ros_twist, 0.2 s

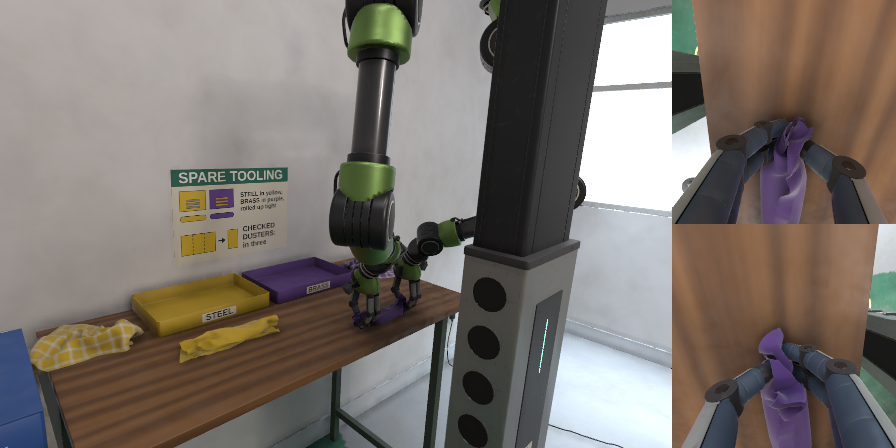R 273 -155 858, 0 0 -100, -100 0 0, 0, tips 0 -7 145, 12 6 147, -12 8 146. L 270 29 858, 0 0 -100, 100 0 0, 0, tips 0 9 145, 12 -3 147, -12 -5 147. Base. Camera -430 777 1344, 73 -66 -21, -66 -75 4

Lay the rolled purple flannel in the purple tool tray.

right_twist: {linear: {x: 0.001, y: 0.000, z: 0.021}, angular: {x: 0.00, y: -0.06, z: 0.01}}
right_gripper: {position: 0.000}
right_thumb: {thumb_x: 0.000, thumb_y: 0.000, thumb_z: 0.000}
right_index: {index_x: 0.000, index_y: 0.000, index_z: 0.000}
right_middle: {middle_x: 0.000, middle_y: 0.000, middle_z: 0.000}
left_twist: {linear: {x: 0.006, y: -0.004, z: 0.021}, angular: {x: 0.01, y: -0.06, z: 0.00}}
left_gripper: {position: 0.001}
left_thumb: {thumb_x: 0.000, thumb_y: 0.000, thumb_z: 0.000}
left_index: {index_x: 0.000, index_y: 0.000, index_z: 0.000}
left_middle: {middle_x: 0.000, middle_y: 0.000, middle_z: 0.000}
cmd_vel: {linear: {x: 0.000, y: 0.000}, angular: {z: 0.00}}
